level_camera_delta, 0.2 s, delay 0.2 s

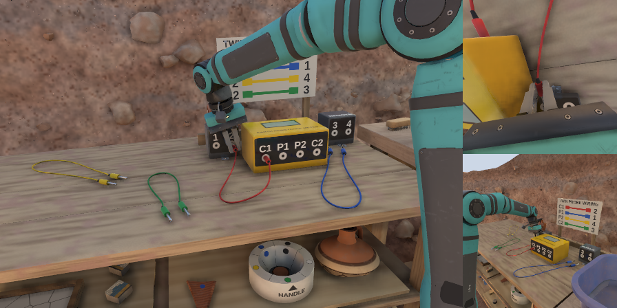R -5 303 869, 22 97 12, -95 24 -18, 12. Camera 355, -2 35 94, 100 5 0

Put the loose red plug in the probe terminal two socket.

R496501519500500500488
